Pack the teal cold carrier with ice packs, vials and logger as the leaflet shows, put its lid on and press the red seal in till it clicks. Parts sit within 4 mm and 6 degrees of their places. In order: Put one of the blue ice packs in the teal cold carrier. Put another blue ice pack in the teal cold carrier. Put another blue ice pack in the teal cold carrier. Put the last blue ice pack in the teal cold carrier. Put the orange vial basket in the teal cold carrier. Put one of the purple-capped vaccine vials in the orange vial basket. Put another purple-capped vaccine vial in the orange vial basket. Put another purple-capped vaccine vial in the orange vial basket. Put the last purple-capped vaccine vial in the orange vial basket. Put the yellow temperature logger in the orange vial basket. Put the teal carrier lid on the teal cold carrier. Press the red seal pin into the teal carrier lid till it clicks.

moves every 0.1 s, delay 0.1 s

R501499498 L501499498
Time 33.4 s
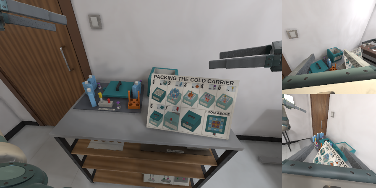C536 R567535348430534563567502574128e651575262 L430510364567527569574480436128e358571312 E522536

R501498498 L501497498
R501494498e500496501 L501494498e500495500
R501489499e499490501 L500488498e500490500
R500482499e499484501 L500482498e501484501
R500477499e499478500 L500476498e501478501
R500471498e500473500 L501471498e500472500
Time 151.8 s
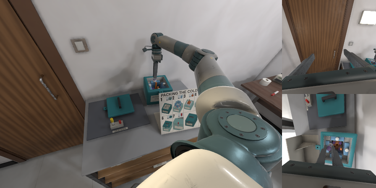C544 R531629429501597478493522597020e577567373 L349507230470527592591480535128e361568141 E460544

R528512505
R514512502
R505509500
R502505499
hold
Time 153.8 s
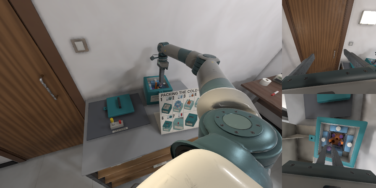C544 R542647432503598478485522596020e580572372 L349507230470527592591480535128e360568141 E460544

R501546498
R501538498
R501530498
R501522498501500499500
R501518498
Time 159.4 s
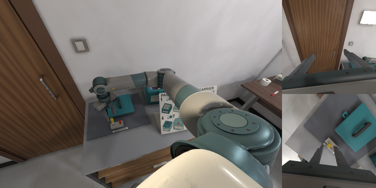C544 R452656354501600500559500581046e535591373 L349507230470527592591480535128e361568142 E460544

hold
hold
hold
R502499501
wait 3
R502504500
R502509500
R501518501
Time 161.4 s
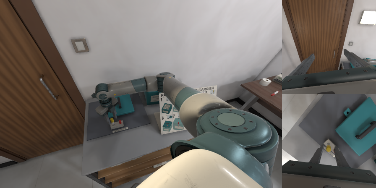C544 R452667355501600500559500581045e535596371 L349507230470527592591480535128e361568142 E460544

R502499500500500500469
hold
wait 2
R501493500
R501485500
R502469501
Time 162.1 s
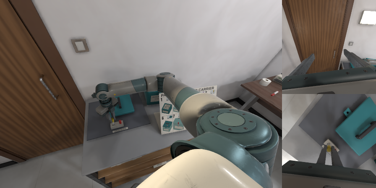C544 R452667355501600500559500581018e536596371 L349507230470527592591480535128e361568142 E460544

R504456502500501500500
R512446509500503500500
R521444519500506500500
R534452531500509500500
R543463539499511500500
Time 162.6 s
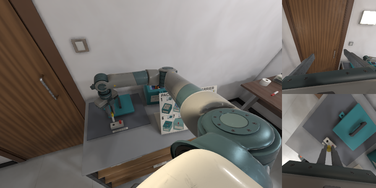C544 R455650358500600501561499579018e538588374 L349507230470527592591480535128e361568142 E460544

R549472544499512500500e549476505
R551477547500513500500
R552479548500513500500
R551480548500513499500
R552481548500513499500
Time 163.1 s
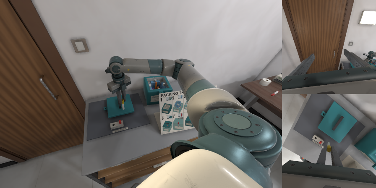C544 R472638375500600500574500568018e558579376 L349507230471527592591480535128e361568142 E460544

R552481548500514500500
R553481548501514500500
R552480548501514500500
R552480548501513500500
R552480548500513500500
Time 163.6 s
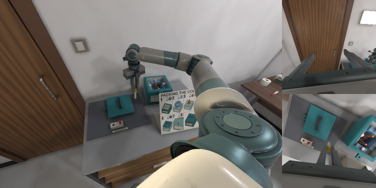C544 R493631395500600500585500552018e575572373 L349507230471527592591480535128e360568142 E460544

R552480548500513500500
R551481548500513499500
R551481548501514499500
R551481548501514499500
R552481548501514500500
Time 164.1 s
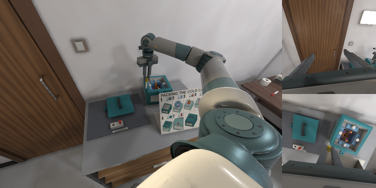C544 R513623415500600499593500536018e585567370 L349507230470527592591480535128e360568142 E460544

R551484547501513500500
R547495542501512500500
R540507536501510499500
R527517524501507499500
R514521513e499502500
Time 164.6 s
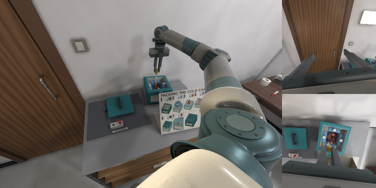C544 R533619433499600499598501518018e587565370 L349507230470527592591480535128e360568142 E460544

R505518504e500501500
R501512500e499503500
Re499502500
hold
hold
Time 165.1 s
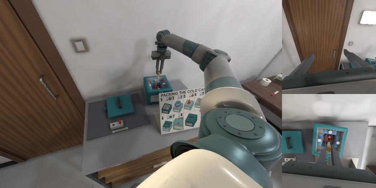C544 R536626437500600500599500515018e588566369 L349507230470527592591480535128e360568142 E460544

hold
R501499499
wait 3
R500499498
hold
R500499498
hold
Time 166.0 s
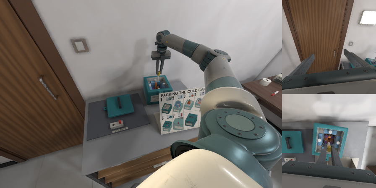C544 R536626437500600500599500515018e588566369 L349507230470527592591480535128e360568141 E460544

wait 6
R500504499
R500512499
R500525499500500499500
R501537500
R501546500
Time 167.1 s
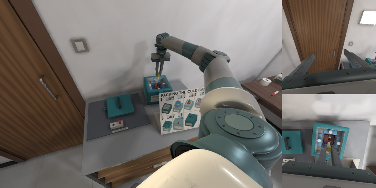C544 R536631436501600500599499515018e588567369 L349507230470527592591480535128e360568142 E460544

R501550499
R501551499
R501548499
R501539499
R501529499
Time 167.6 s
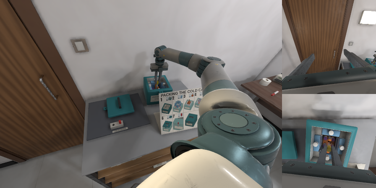C544 R536651437501600499599499515018e586574369 L349507230470527592591480535128e360568141 E460544

R500521499
R500517499
R500516499
R501515499
R501512499
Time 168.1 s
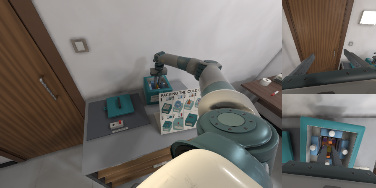C544 R536660437501600500599499515018e585578369 L349507230470527592591480535128e360568142 E460544

R501508499
R501504499
hold
hold
hold
R500499499500500500512
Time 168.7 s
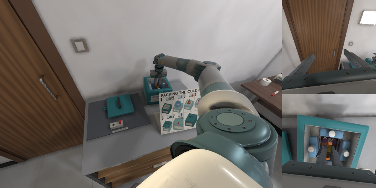C544 R536663437501600500599499515018e584579369 L349507230470527592591480535128e360568142 E460544

hold
hold
hold
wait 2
R501493500
R501485500
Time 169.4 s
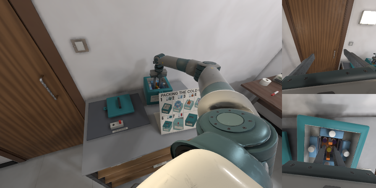C544 R536663436501600500599499515030e584579369 L349507230470527592591480535128e360568142 E460544

R501470499
R499456498500501500540
R493446496501504499540
R485444492501508497540
R475457488502513494540
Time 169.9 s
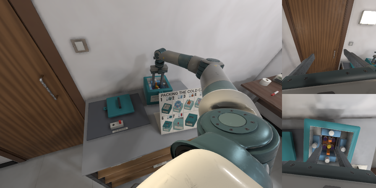C544 R535651436501600500599499514070e586575369 L349507230470527592591480535128e360568141 E460544

R466474485503518492540
R461492482504521491518
R459503481505522491500
R459508481506522491500
R459510482507521491500
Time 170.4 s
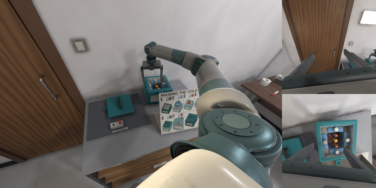C544 R522641431512599503599488490128e579573372 L349507230470527591591480535128e361568142 E460544

R458510482507521492500
R458510481508521492500
R458510481508521492500e451509507
R459510481509521492500
R459510481510521492500
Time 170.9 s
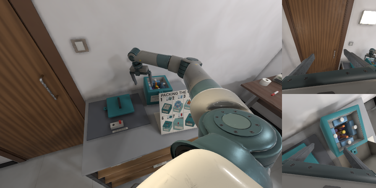C544 R505646423525596508589480459128e562578375 L349507230470527591591480535128e361568141 E460544

R459510481510521493500
R458510481511521493500e444506500
R459510481511520493500e442496500
R459509482512520493500e441492498
R459509482512520493500e438490495
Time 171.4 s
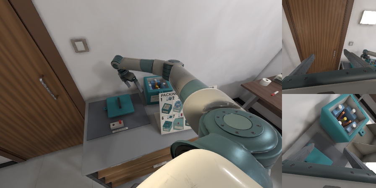C544 R488650416538592511570479432128e541580376 L349507230470527591591480535128e361568142 E460544

R459509481513519494500e437493492
R459509481514519494500e434495488
R459510482514519494500e433500482
R459510482515518494500
R462514483514517495500
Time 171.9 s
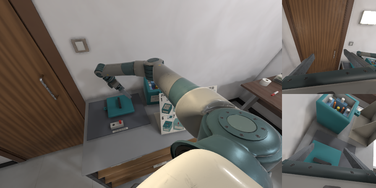C544 R471654409551585515547488413128e516578373 L349507230470527592591480535128e361568142 E460544

R466518484513514495500
R478521490509510497500
R488520494
R498517498
R501511499
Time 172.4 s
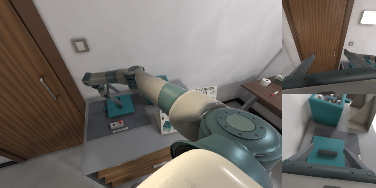C544 R459662403559579517529499404128e496583363 L349507230470527592591480535128e361568142 E460544

R502506500
hold
hold
hold
hold
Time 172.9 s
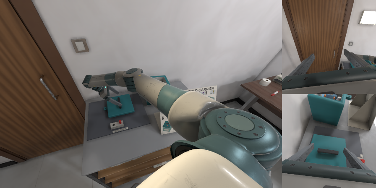C544 R458665403559579518529500404128e494585361 L349507230470527592591480535128e361568142 E460544

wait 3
R502499500
hold
hold
R502504500
R502509500
R502518499
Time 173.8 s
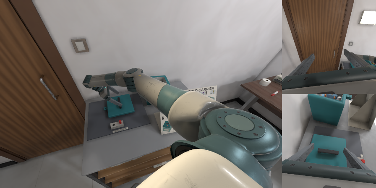C544 R459666404559579518529500404128e495585361 L349507230470527592591480535128e361568142 E460544

R502524500
R502524500
R502520500
R502513499
R502508500
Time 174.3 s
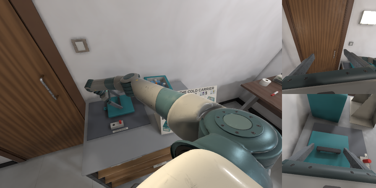C544 R459674403559579517529499404128e491590358 L349507230470527592591480535128e361568142 E460544

hold
hold
hold
R502499499501500500460
R502499499501500500460
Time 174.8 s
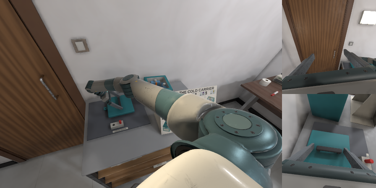C544 R459676404559579518529500404127e491591357 L349507230470527592591480535128e361568142 E460544

R502499499500500500460
R502499500500500500490
R502499500500500500490
R502499500500500500490
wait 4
R502493499
R502484499
R502467499
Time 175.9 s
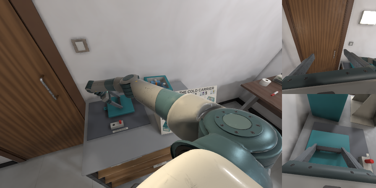C544 R459676404559579518529500404104e491591357 L349507230470527592591480535128e361568142 E460544

R502451499
R501437499
R502429499
R505426501499499501500e514452520
R510427504499496501500e520441520
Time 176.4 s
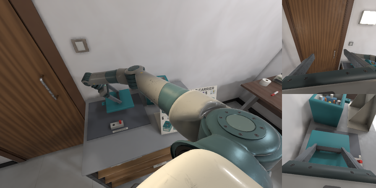C544 R459657403559579518529500404104e497581364 L349507230470527592591480535128e361568142 E460544

R522433509497491503500e533433524
R533442513496485504500e547430523 Le500501500
R544458517494481505500e561443522
R548472518494478506500e568460519
R550486519494477505500e570478515
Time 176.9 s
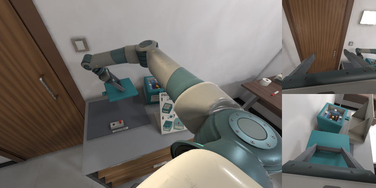C544 R467631408552582524543499410104e514555374 L349506230471527592591480535128e362567141 E460544

R549493520496476505500e571487511
R548497521497476504500e569492507
R548499520498476504500e570495503
R548500520498476503500e571499499
R548500520499475503500e573503495
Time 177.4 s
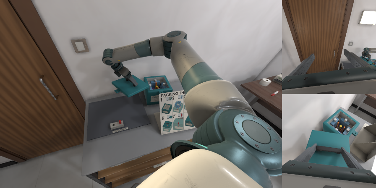C544 R486629416536587534571498430104e543549378 L349507230471527592591480535128e361569142 E460544

R548499520500475502500
R548499520502475502500
R548498521503476501500
R548498521504476501500
R548498520504476500500
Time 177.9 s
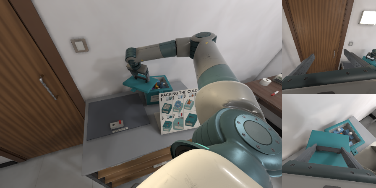C544 R505629425519587545591501459104e573550375 L349507230471527592591480535128e361568141 E460544

R548498520505475500500
R548498520506476499500
R547498520507476499500
R545500518508478498500
R542502517508479498500
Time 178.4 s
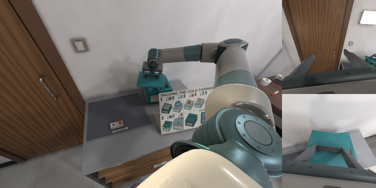C544 R523629434502584555600503493104e599553364 L349507230471527592591480535128e360568141 E460544

R532506513507484498500
R522510508505490499500
R511510504503495499500
R505508501
hold
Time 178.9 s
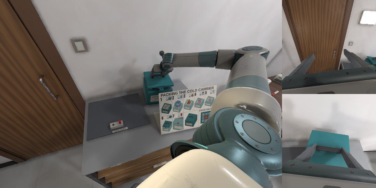C544 R535632439491579561599500514104e611556355 L349507230470527592591480535128e360568141 E460544

hold
hold
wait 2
R500499499
R499499499
hold
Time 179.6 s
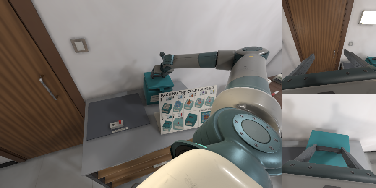C544 R536633439491579561599500514104e612557355 L349507230470527592591480535128e360568141 E460544

hold
hold
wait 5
R500500498500499501500
R500504498
R500507498
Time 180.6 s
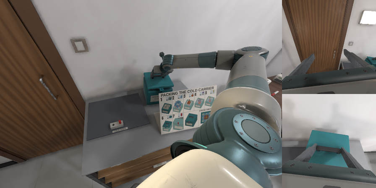C544 R535634439491579561599500515104e612557355 L349507230470527592591480535128e360568141 E460544

R500509499e496499504
R500509499e497498504
R500508499
R500506498
R501504498
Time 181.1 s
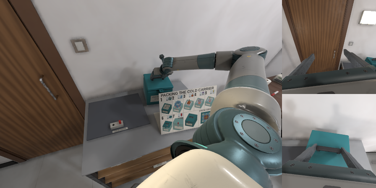C544 R535638439490579561599501515104e611557356 L349507230470527592591480535128e360568142 E460544

R501502498
hold
hold
R501499499
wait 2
R501499499500500500514
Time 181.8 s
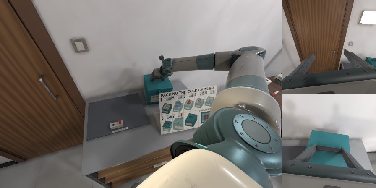C544 R535639439490579561599500515104e611557356 L349507230470527592591480535128e360568141 E460544

hold
hold
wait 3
R501494498
R501486495
R500472491500499500500
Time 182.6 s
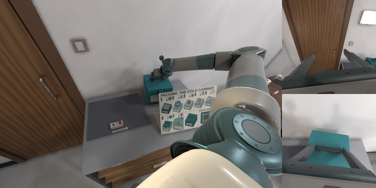C544 R535639439490579561599500515118e611557356 L349507230470527592591480535128e360568142 E460544

R498461485500499500460
R488459474498497499460
R477468462496495497460
R465486454494492496500
R458504451493491495500e479494515
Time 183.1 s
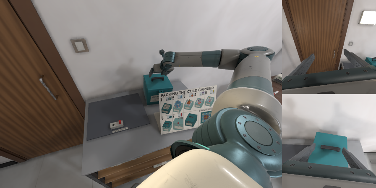C544 R532626432489580560598500518118e614556354 L349507230470527592591480535128e360568142 E460544

R455518450492490495500e472494521
R454523450492490495460e466494524
R454524450492489496464e464496524
R454524450493489496500e462498524
R454525450493489496500e457499525
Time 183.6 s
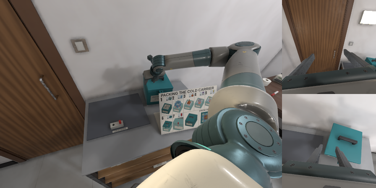C544 R515632412488586550595495531042e604554361 L349507230470527591591480535128e360568142 E460544

R454525450493489496500
R453525450492489497500
R454525450492489497500
R454525450492489498500e447506520
R454524450493489498500e445506519
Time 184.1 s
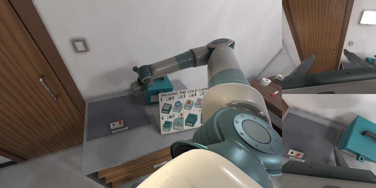C544 R496642392486591539589494546042e586554371 L349507230470527592591480535128e361568142 E460544

R454524450493489498500e443506517
R454524450493488498500e442510514
R454524450493488498500e440513511
R455525451493489499500e441516508
R459527456493490499500e445517505
